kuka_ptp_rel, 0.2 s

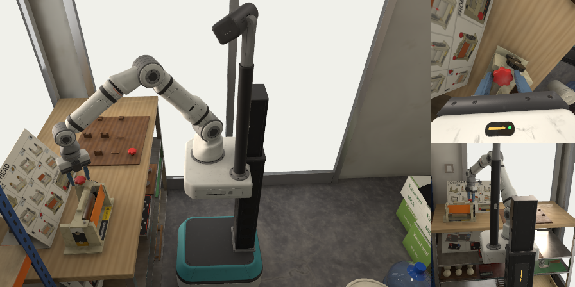R joints -27 31 91 1 58 83, 571 259 161, -1 1 -100, -83 -55 0, 49. Torso joints 556. Base. Camera 84 1231 1099, -4 -78 -62, -100 4 1

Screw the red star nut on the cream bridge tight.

GRIP(56.2)
